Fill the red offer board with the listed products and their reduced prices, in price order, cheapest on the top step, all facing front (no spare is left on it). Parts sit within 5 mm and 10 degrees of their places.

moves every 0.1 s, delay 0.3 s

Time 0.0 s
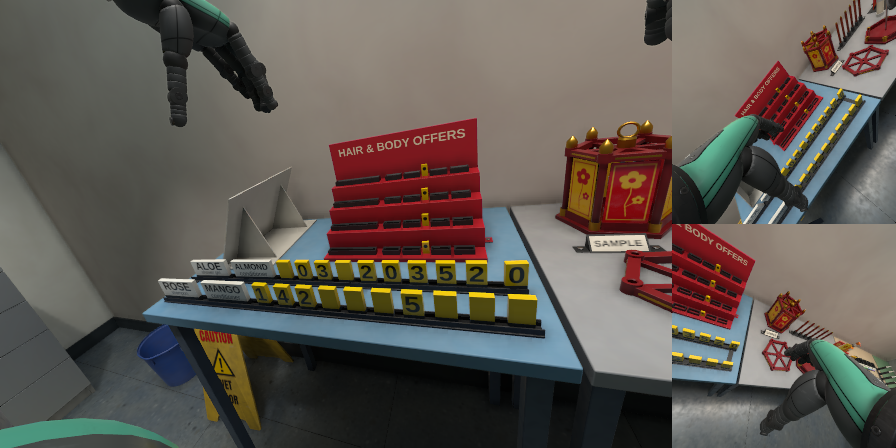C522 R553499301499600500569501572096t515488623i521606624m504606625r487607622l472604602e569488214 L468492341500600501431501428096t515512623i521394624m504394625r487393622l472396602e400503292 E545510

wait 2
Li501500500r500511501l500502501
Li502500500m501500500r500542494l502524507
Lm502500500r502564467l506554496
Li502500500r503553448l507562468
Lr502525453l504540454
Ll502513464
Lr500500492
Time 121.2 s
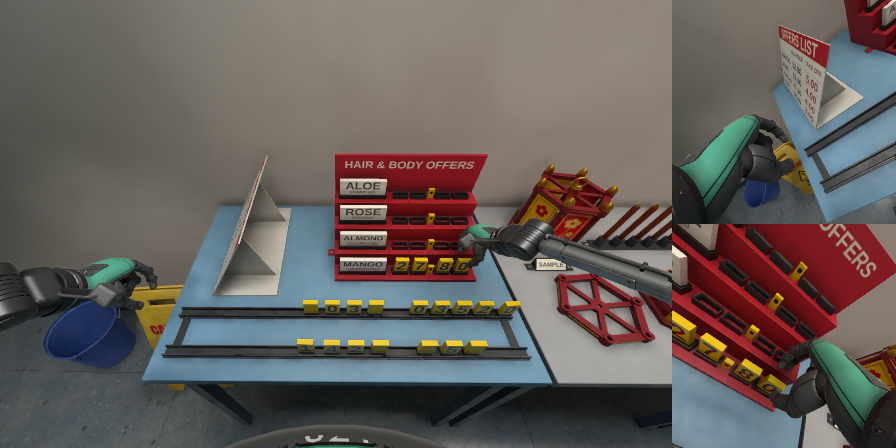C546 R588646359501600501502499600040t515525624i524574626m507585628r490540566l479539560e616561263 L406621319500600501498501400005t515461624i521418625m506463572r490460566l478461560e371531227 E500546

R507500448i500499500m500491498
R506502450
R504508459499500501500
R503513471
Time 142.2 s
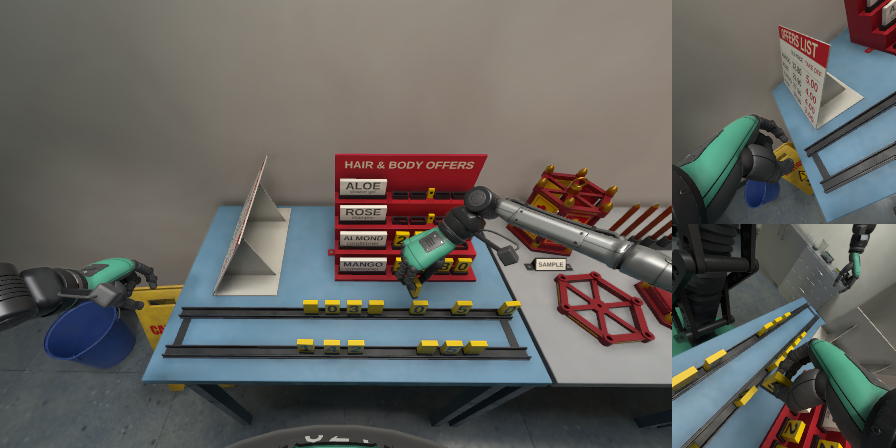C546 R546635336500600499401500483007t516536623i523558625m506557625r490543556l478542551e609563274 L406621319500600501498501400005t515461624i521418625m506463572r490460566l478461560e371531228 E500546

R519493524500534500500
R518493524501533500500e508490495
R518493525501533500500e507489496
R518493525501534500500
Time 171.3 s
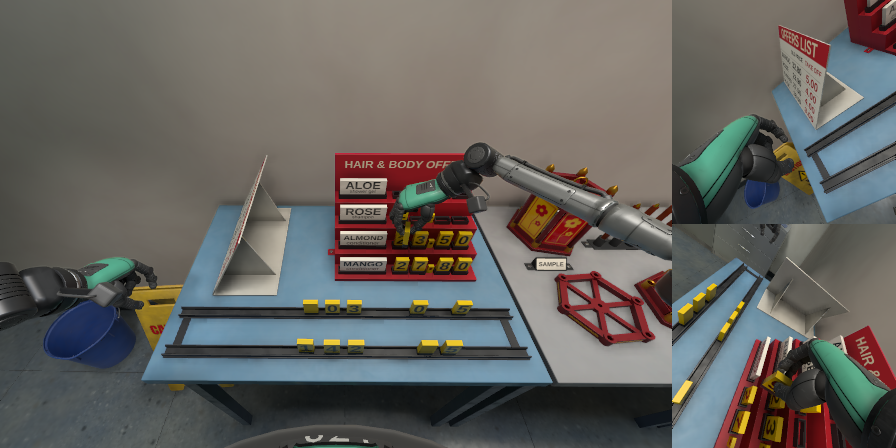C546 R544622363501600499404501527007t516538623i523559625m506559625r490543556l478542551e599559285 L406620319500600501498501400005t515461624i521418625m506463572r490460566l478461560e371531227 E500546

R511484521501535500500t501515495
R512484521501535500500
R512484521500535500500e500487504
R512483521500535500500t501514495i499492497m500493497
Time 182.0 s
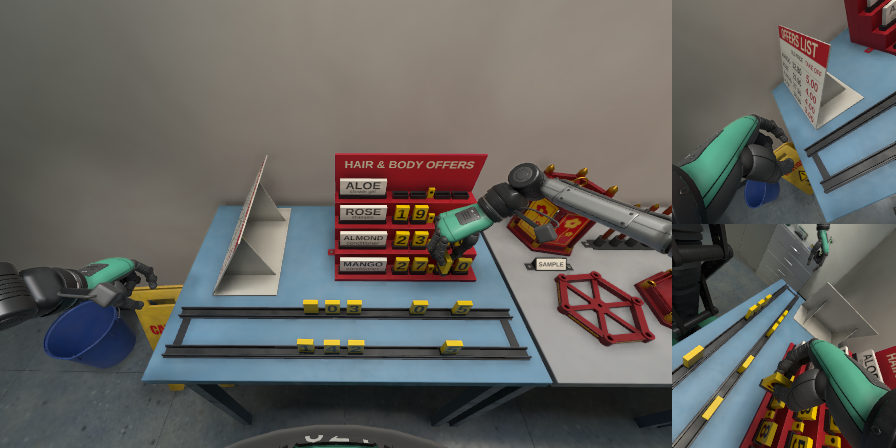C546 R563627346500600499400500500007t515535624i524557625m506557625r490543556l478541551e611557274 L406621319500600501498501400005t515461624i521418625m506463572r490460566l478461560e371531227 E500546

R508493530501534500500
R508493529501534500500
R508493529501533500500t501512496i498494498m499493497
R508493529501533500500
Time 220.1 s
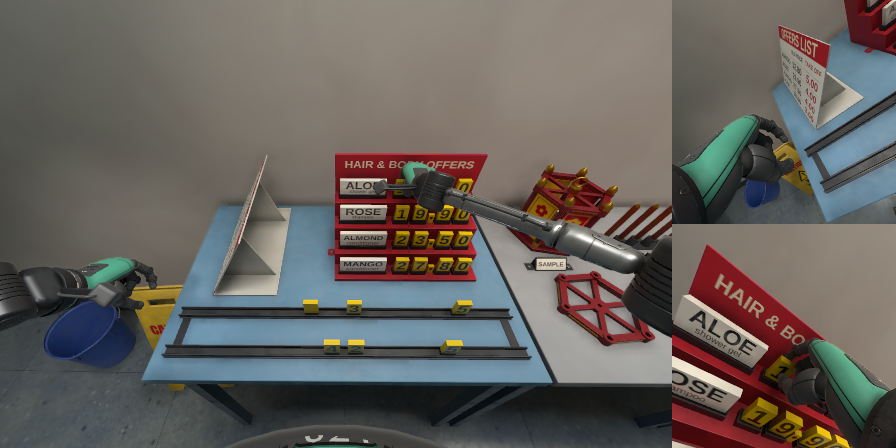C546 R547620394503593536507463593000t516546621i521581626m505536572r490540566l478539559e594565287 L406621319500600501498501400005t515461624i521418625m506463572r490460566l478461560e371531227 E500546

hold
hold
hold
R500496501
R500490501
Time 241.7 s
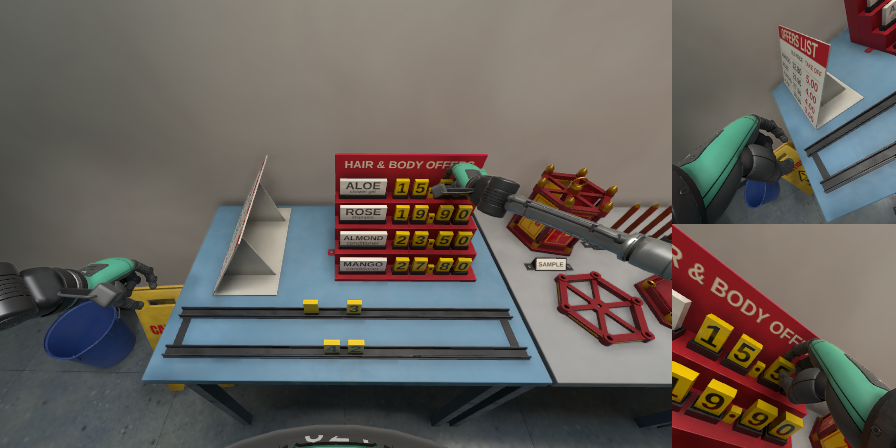C546 R577620393503591541510459591000t517550620i522580626m505536572r490540566l478539559e607561277 L406621319500600501498501400005t515461624i521418625m506463572r490460566l478461560e371531228 E500546

hold
hold
Rt500500501
hold
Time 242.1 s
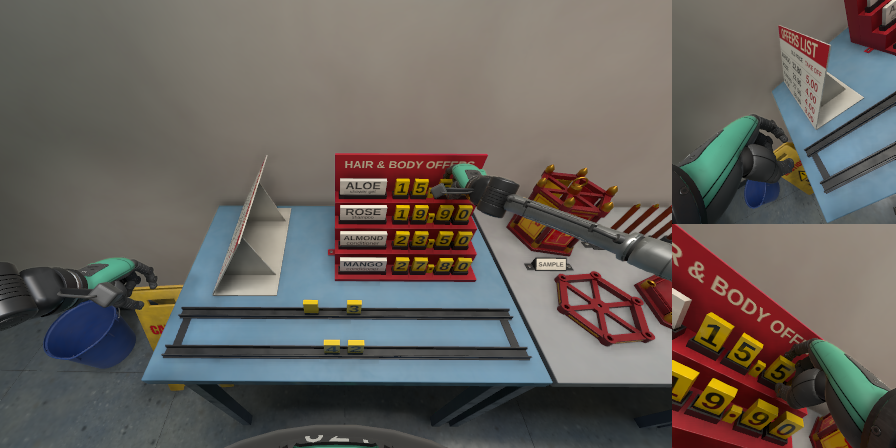C546 R577620394503591541510459591005t514539623i521581625m505536572r490540566l478539559e607561277 L406621319500600501498501400005t515461624i521418625m506463572r490460566l478461560e371531228 E500546

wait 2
R500496500
R500491500
R500481500
R500474499
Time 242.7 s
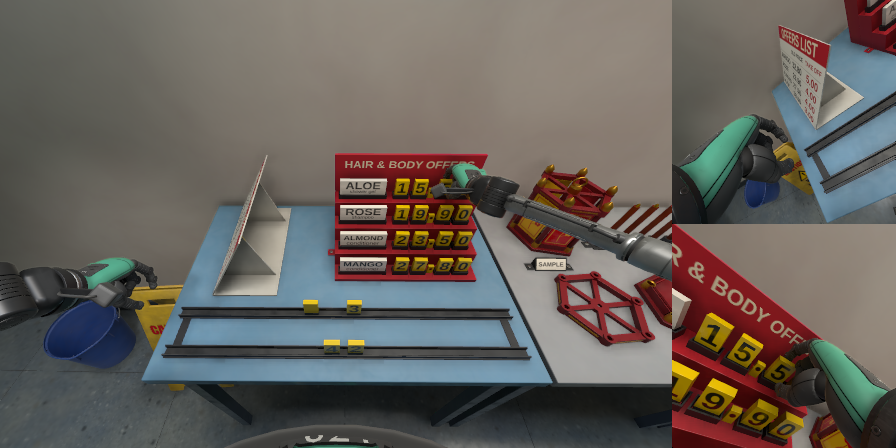C546 R577620394503591541510459591005t513539624i521581625m505536572r490540566l478539559e607561277 L406621319500600501498501400005t515461624i521418625m506463572r490460566l478461560e371531227 E500546

R502476494499500500500e509486497
R504485488497499500500e511485494
R508489478494499500500
R510490469492498501500
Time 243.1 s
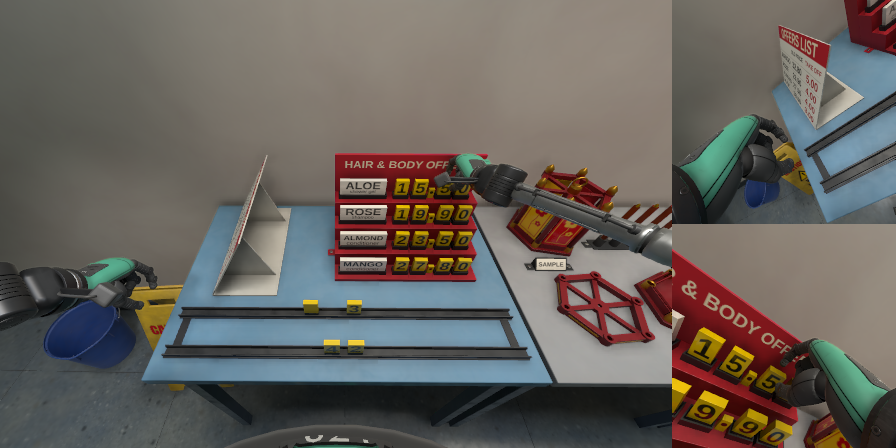C546 R577612393503591541510459591005t513539624i521581625m505536572r490540566l478539559e608559276 L406621319500600501498501400005t515461624i521418625m506463572r490460566l478461560e371531227 E500546

R512491464490498501500
R512491463490498500500
R512491463489498500500
R512491463489498500500
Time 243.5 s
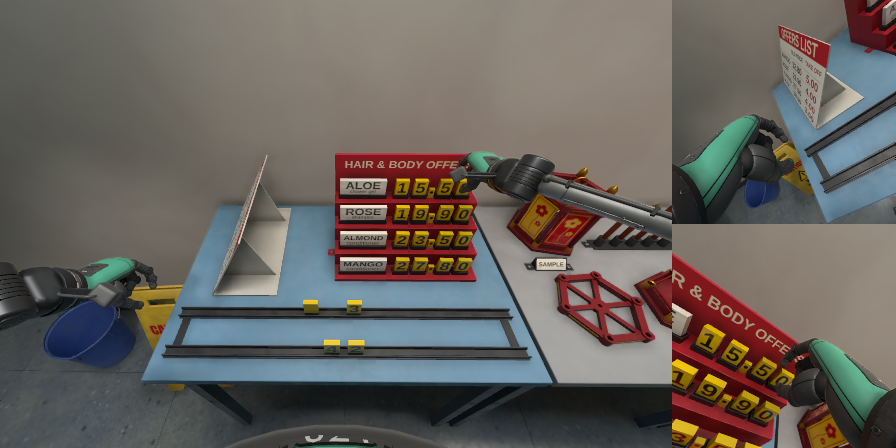C546 R581607381502595531508469595005t513539624i521581625m505536572r490540566l478539559e617550268 L406621319500600501498501400005t515461624i521418625m506463572r490460566l478461560e371531227 E500546

R512492464489498500500
R512491464490498500500
R513491463490498500500
R512491464489497500500
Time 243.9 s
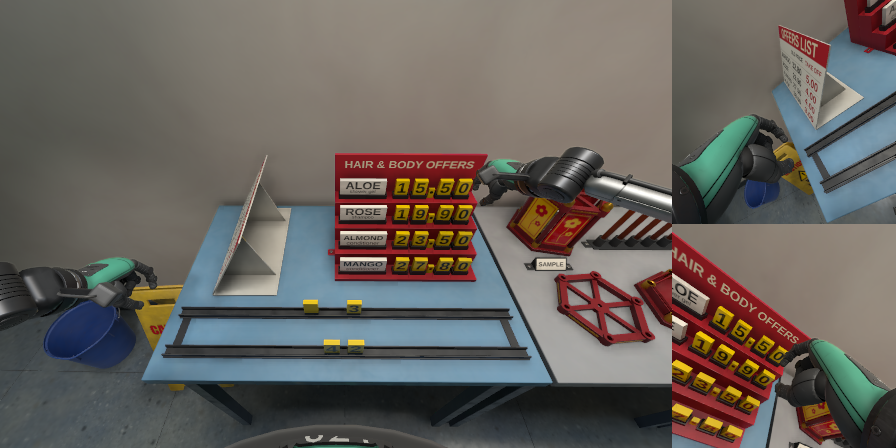C546 R585604367501598519506481598005t513539624i521581625m505536572r490540566l478539559e621546261 L406621319500600501498501400005t515461624i521418625m506463572r490460566l478461560e371531227 E500546

R511492468490498500500
R509494474492498500500
R506496484495499500500
R502498493
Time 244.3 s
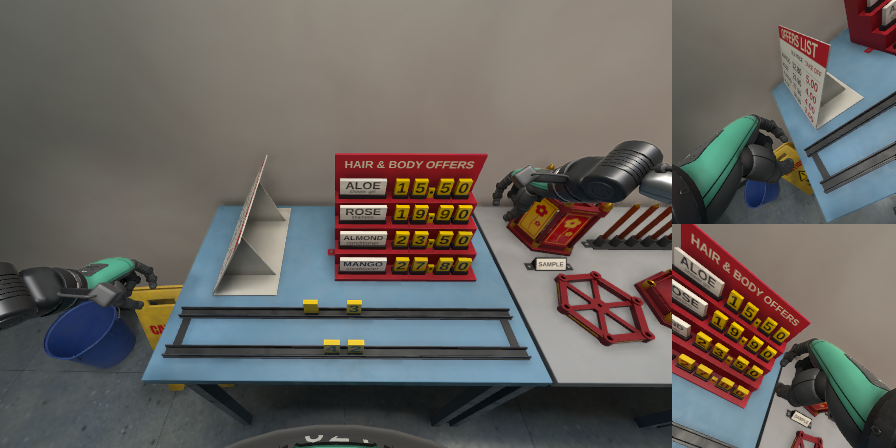C546 R590600350500600504503496600005t513539624i521581625m505536572r490540566l478539559e626539248 L406621319500600501498501400005t515461624i521418625m506463572r490460566l478461560e371531228 E500546

hold
hold
hold
hold
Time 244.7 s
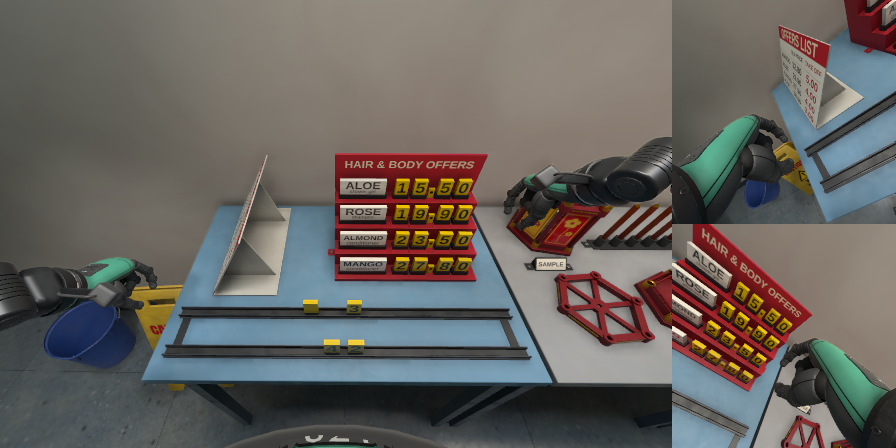C546 R591599345500600500502500600005t513539624i521581625m505536572r490540566l478539559e627538245 L406621319500600501498501400005t515461624i521418625m506463572r490460566l478461560e371531228 E500546

hold
hold
hold
hold
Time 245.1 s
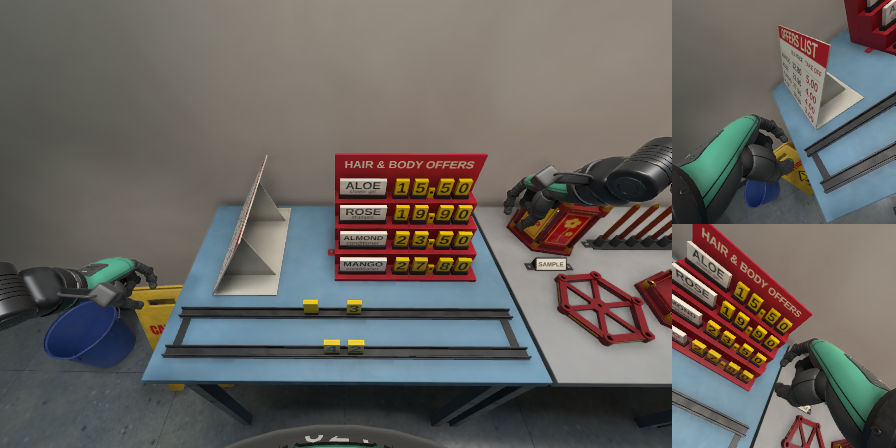C546 R591599345500600499502501600005t513539624i521581625m505536572r490540566l478539559e627538245 L406621319500600501498501400005t515461624i521418625m506463572r490460566l478461560e371531228 E500546

hold
hold
hold
hold
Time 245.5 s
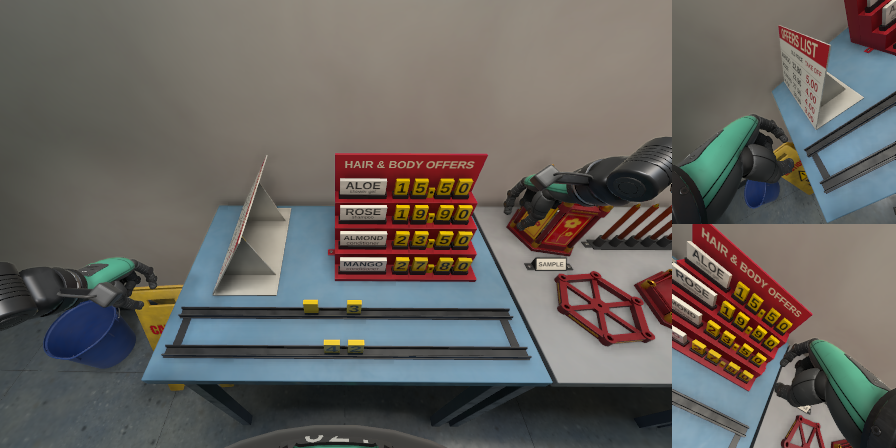C546 R591599345500600499502501600005t513539624i521581625m505536572r490540566l478539559e627538245 L406621319500600501498501400005t515461624i521418625m506463572r490460566l478461560e371531227 E500546

done
